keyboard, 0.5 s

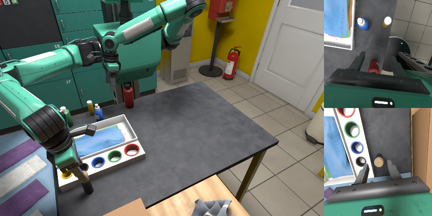R -254 536 378, 15 99 8, 45 0 -89, 51. L -249 506 836, -15 98 -9, -46 1 89, 70. Base. Camera 667, 1 61 79, 100 -1 0

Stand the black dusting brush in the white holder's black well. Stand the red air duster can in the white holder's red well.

R> d1 f14 s1 L> d33 w16
